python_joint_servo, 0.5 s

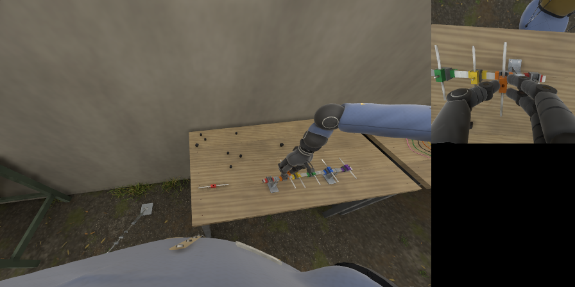R joints 97 57 -115 128 -72 -9 52, 559 -314 158, 0 0 -100, -29 96 0, 11, tips 0 -18 176, 15 16 178, -15 17 178. Torso joints 863. Base. Camera 133 4 834, 63 10 -77, 16 -99 -1
arm.servo_j([1.695, 0.988, -2.015, 2.235, -1.262, -0.161, 0.915])
arm.gripper.move(0.011)
arm.move_thumb(0.000, -0.018, 0.176)
arm.move_index(0.015, 0.016, 0.178)
arm.move_middle(-0.015, 0.017, 0.178)
torso.move(0.863)
base.move(0.000, 0.000, 0.000)

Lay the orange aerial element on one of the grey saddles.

arm.servo_j([1.689, 0.986, -2.016, 2.231, -1.258, -0.165, 0.913])
arm.gripper.move(0.000)
arm.move_thumb(0.000, -0.010, 0.173)
arm.move_index(0.015, 0.010, 0.176)
arm.move_middle(-0.015, 0.011, 0.175)
base.move(0.000, 0.000, 0.001)
